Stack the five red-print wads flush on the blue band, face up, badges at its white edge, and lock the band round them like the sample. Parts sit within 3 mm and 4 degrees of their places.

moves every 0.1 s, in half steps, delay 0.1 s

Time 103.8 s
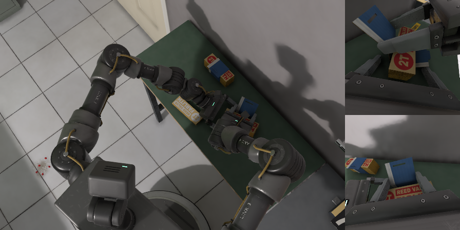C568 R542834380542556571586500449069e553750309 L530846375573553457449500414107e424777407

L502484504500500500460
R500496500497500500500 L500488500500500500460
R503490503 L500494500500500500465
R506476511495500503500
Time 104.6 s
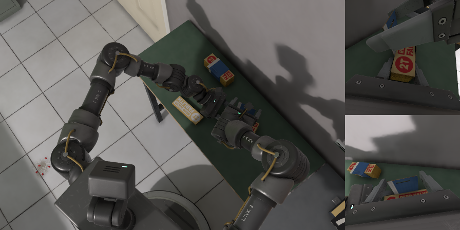C568 R544825384540562568586500449088e554742306 L530844375573553457449500414049e424775408

R508474512e500474492
R505486507497500503500
hold
R500498500
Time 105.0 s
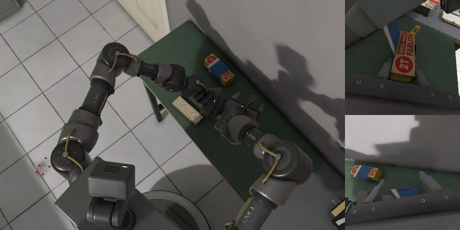C568 R545821386539565566586500449088e554739305 L530844375573553457449500414049e424775408

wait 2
R500500500500500500460 L501500499500500500510
R500500500500500500460 L501500499500500500503
R500500500500500500460
R500500500500500500467
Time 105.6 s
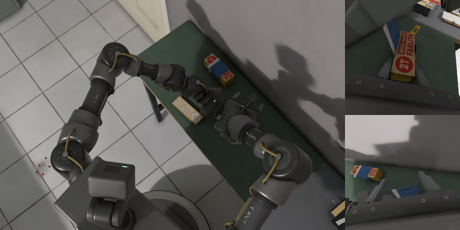C568 R545821386539565566586500449070e554739305 L531844375573553457449500414052e424776408

hold
hold
R498500496 L500500500
R495500488
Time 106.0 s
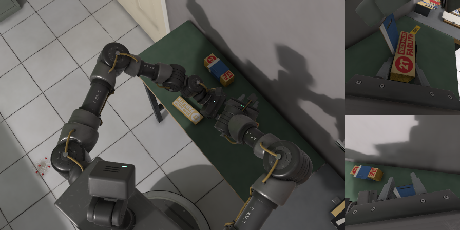C568 R545821386539565566586500449045e554739305 L531844375573552457449500414052e424776408

R489498477
R480498466
R475502459
R473510455
